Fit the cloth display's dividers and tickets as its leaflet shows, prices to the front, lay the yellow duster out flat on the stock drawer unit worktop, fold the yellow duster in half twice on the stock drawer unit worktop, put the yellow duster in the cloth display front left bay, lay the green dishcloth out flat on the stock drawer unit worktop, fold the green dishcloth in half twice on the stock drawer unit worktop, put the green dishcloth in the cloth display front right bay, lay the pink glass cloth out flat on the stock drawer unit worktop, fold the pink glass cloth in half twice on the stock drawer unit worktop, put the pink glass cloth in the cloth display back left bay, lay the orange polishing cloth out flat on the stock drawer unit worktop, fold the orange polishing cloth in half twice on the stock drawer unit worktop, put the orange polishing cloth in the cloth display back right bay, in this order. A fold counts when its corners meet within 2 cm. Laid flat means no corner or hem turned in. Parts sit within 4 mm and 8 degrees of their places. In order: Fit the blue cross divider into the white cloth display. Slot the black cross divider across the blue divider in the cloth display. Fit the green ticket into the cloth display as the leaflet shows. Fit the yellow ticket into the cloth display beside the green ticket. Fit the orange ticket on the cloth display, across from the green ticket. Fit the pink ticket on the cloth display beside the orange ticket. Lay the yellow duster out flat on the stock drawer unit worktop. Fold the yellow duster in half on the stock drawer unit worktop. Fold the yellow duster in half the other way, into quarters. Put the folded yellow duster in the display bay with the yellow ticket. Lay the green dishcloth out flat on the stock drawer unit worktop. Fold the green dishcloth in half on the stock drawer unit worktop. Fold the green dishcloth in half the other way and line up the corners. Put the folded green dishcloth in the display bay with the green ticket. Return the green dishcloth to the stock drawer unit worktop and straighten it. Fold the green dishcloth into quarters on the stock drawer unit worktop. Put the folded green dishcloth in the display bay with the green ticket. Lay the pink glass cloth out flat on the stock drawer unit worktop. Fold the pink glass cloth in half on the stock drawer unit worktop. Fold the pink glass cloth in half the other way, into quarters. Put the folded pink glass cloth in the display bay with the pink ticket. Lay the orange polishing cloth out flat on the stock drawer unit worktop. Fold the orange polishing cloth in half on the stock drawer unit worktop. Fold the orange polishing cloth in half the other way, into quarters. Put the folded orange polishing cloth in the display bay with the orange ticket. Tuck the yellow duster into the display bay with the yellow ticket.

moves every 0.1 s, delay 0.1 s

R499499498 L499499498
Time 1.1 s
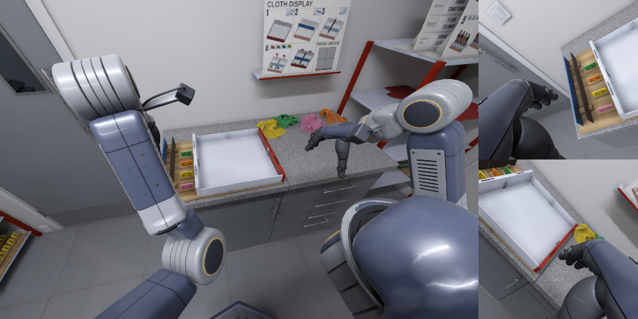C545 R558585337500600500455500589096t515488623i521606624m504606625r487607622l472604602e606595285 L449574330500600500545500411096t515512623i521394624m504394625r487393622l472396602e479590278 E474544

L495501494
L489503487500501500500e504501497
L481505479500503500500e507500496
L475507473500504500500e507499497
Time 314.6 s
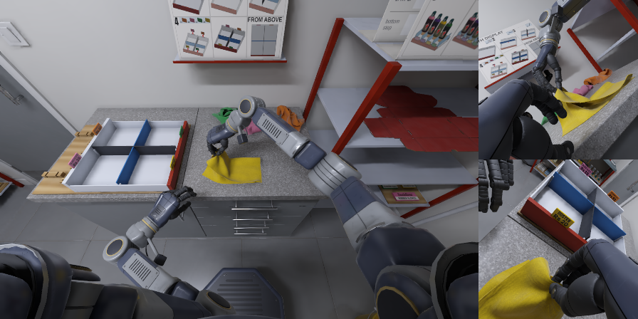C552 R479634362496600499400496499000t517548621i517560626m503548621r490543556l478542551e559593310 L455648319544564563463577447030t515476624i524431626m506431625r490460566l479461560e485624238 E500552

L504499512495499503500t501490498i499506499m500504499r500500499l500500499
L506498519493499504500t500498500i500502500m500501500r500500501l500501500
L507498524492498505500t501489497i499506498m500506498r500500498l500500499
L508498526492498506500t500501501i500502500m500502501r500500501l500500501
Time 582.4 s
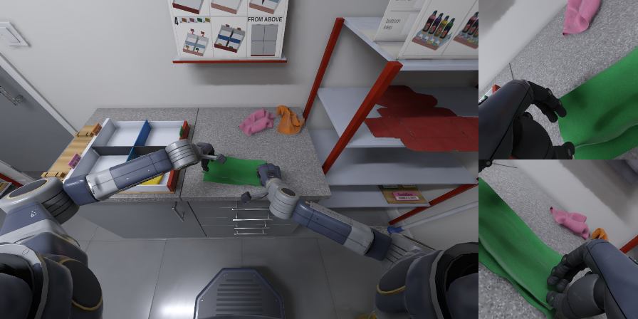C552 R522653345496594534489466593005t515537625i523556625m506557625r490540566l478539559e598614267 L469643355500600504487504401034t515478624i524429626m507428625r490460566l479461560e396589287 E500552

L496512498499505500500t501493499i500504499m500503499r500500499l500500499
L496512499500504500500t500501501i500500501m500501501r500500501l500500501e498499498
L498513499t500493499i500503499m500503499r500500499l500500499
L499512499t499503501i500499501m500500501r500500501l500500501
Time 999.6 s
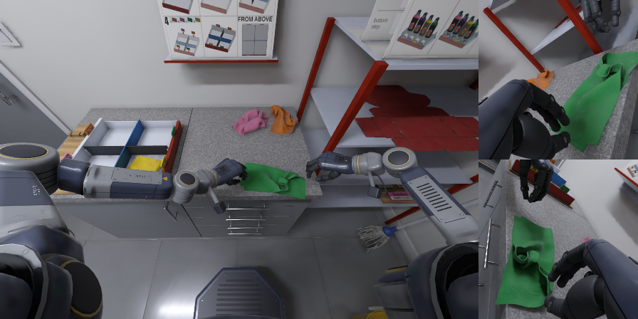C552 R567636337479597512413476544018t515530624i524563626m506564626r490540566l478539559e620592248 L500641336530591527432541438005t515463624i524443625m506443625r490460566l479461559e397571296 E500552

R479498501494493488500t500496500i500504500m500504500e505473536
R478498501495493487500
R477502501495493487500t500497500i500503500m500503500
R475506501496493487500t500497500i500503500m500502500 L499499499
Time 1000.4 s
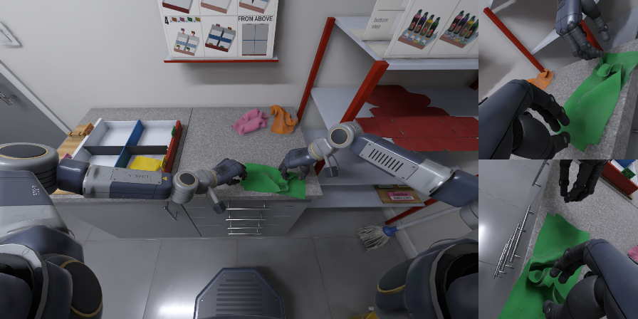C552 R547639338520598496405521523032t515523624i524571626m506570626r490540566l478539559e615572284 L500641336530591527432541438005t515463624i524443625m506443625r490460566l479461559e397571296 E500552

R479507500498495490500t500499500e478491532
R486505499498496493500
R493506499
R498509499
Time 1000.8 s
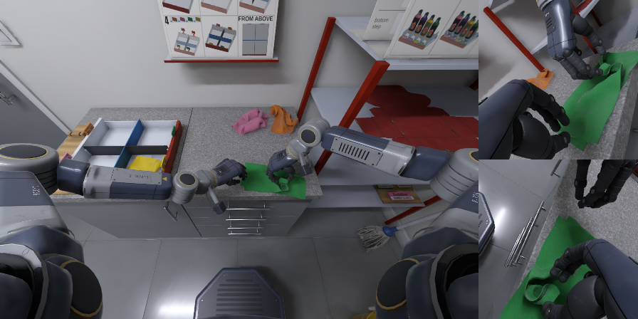C552 R540642338533594494407534516033t515523624i524571626m506571626r490540566l478539559e608569294 L500641336530591527433541438005t515463624i524443625m506443625r490460566l479461559e397571296 E500552

R500511498
R500510499
R500510499
R500510499
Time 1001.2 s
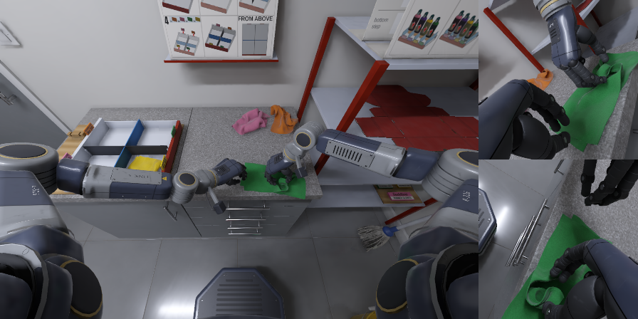C552 R540647338534594494407534516034t515523624i524571626m506571626r490540566l478539559e607573294 L500640336530591527432541438005t515463624i524443625m506443625r490460566l479461559e397571296 E500552

hold
R500501499
hold
hold
hold
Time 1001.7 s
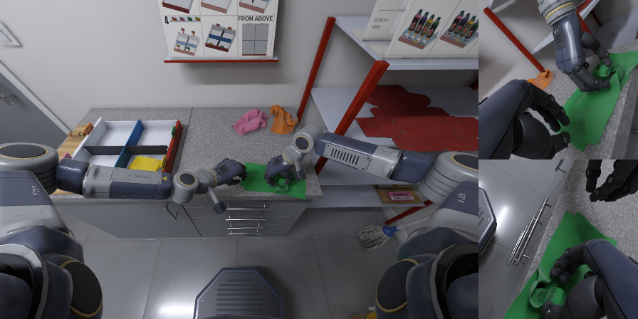C552 R540649338534594494407534515034t515523624i524571626m506571626r490540566l478539559e607574294 L500640336530591527433541438005t515463624i524443625m506443625r490460566l479461559e397571296 E500552

hold
R500499499t501503499i500498499m500498499
R501499499t501510498i499495499m500495498r500500498l501500498
Rt501516497i499492499m500492498r500500497
R501499500t501515497i499493499m500493498r500500497l501500497
R502499500t501511498i499494499m500494499r500500497
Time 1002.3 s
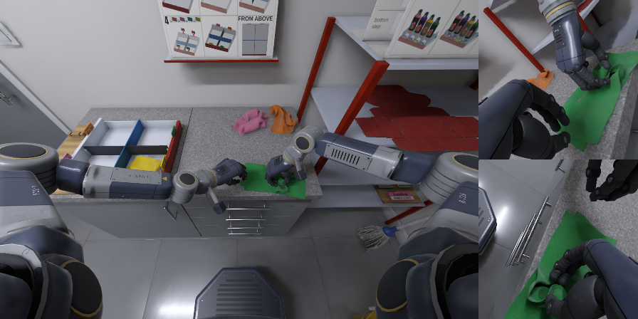C552 R540649338534594495407534515012t516537622i523564624m506564623r490540564l479539557e607574294 L500640336530591527433541438005t515463624i524443625m506443625r490460566l479461559e397571296 E500552

Rt501507498i500494499m500495499r500500497l501500497
R502499499m500496499r500500497
Rt500504499i500496499m500496499r500500497l500500498
R501499499i500497500m500496500r500500497l500500498
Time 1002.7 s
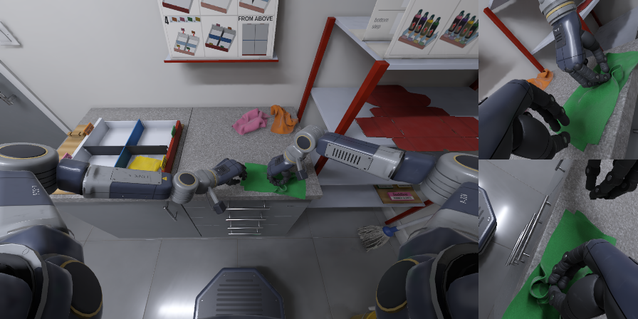C552 R541649338534594495407534515000t517544620i523558623m506558622r490540560l479539554e607574293 L500640336530591527433541438005t515463624i524443625m506443625r490460566l479461559e397571296 E500552

R501499499t500503500i500497500
R501499500t500503500i500497500m500497500r500501498l500501498
Rt500504499i499496499m500497499
Rt500505499i499496499m500497500
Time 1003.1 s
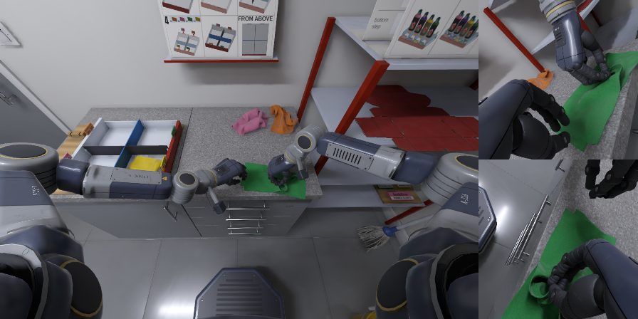C552 R541649338534594494407534515000t516546620i523555624m506554622r490541557l479540552e607574293 L500640336530591527433541438005t515463624i524443625m506443625r490460566l479461559e397571296 E500552

Ri499496499m499497500r499501499l500501499
Ri500495499
Rt500506498m500497499r500501499l500501499
Ri499494499m500497499r500502499
Rm500497499l500501500
Rt501507497i499494498m500496499
hold
Rt501508497
R501500499i499494498
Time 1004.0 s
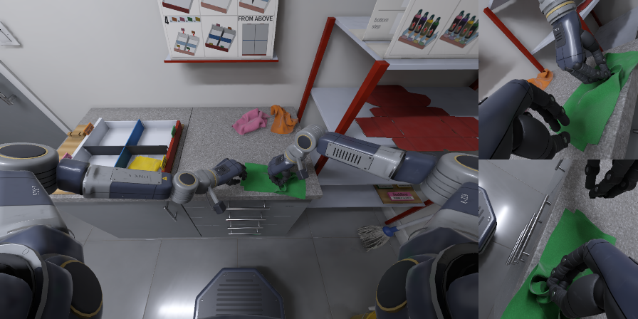C552 R541649338534594494407534515000t516546621i523554624m506552623r490543556l478542551e607574293 L500640336530591527433541438005t515463624i524443625m506443625r490460566l479461559e397571296 E500552

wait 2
Rm500496499
Rt501509497
R501498498500501501500m499496498
R502495498501502502500i498493498
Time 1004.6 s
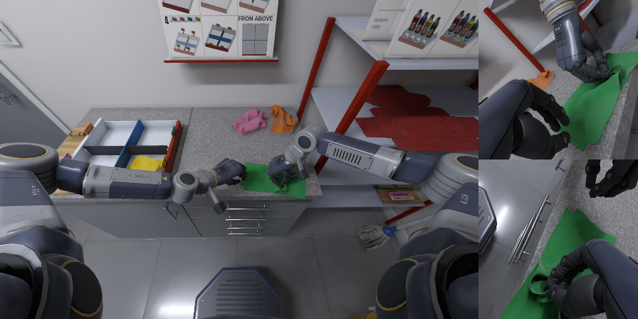C552 R542649338533594494407534516000t516546622i524554625m506551624r490543556l478542551e608574293 L500640336530591527433541438005t515463624i524443625m506443625r490460566l479461559e397571296 E500552

R505493498502504504500i498493497e508498491
R507492498502505506500t501509496m500496498
R508491498502506507500
R500500499500500500500
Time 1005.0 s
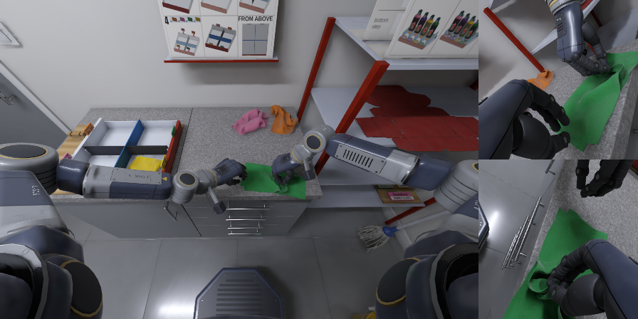C552 R544646338527596495406527522000t516546622i523554625m506551623r490543556l478542551e611573289 L500641336530591527433541438005t515463624i524443625m506443625r490460566l479461559e397571296 E500552

hold
hold
hold
hold
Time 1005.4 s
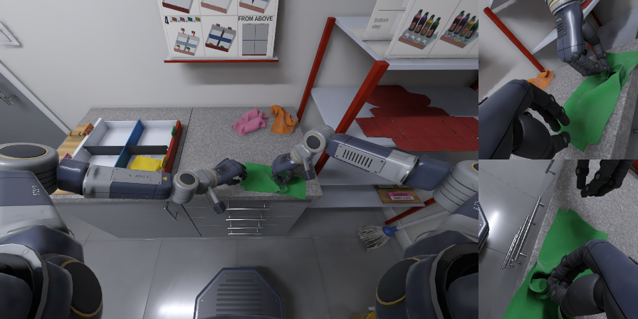C552 R544647338528596494406528521000t516546622i523554625m506551623r490543556l478542551e611574289 L500641336530591527433541438005t515463624i524443625m506443625r490460566l479461559e397571296 E500552

R500496499
R499494499500500499500t500506498i499494498m500498499r500500501l501499501
R498493500499500499500t500495501i500502500m500505501r500498504l501498503
R498493501499501499500t499490502i500504500m500507501r500498508l500499505
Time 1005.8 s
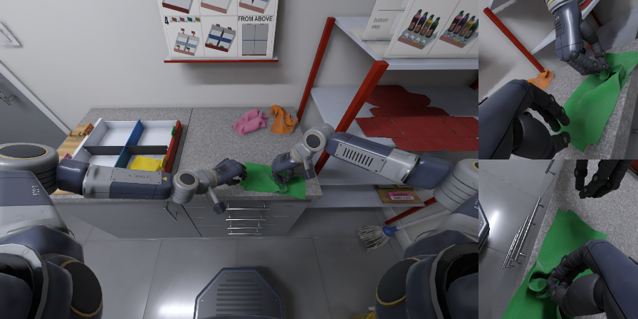C552 R543646338529596494407529521000t516546622i523554625m506551623r490543557l478541551e611573289 L500640336530591527432541438005t515463624i524443625m506443625r490460566l479461559e397571296 E500552

R497495501499503498500t499481502i500512500m500515501r500499505l501498507
R497497500499504498500t499491502i501505501m500506502l500499505
R497498500500504498500t500488501i501510501m500510501r500500502l501499503
R497498500500504498500t500496500i500504500m500503500l500500501
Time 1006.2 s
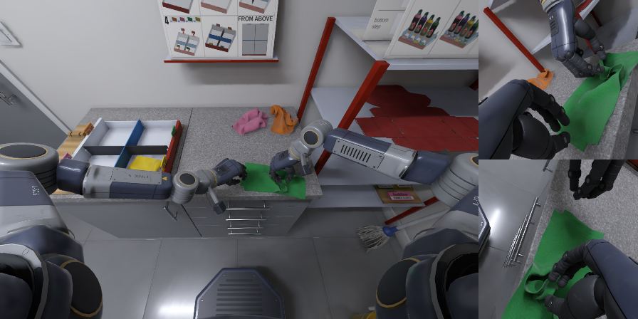C552 R542644339531595491408532525017t515531624i524563626m506563625r490541563l479539559e610571291 L500641336530591527433541438005t515463624i524443625m506443625r490460566l479461559e397571296 E500552

R498499500500503498500t500488500i500512500m500511500r500500502l500500501
R499499499t500484500i500516500m500516500r500500502
R499499499500501499500
Rr500499501
